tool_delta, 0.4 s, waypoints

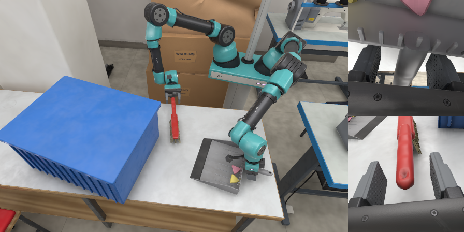R 6 844 873, 5 10 -99, -100 1 -5, 59. L 370 878 450, 24 97 -9, 35 0 94, 62. Camera 1668, 1 75 67, 100 -1 0

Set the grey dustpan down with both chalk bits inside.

R500500500500501500535 L500500501500500500532
